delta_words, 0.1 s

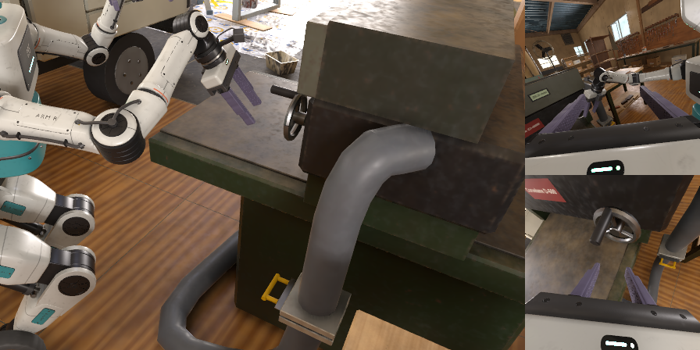R 14 488 962, 57 81 16, -19 31 -93, 60. L -287 286 1142, 40 7 -91, -91 15 -39, 128. Camera 1369, 5 58 81, 100 -8 0

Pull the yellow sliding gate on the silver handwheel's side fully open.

R left 6 down 31 near 35 tipnear 6 ccw 8 tipleft 1 L right 0 tipaway 0
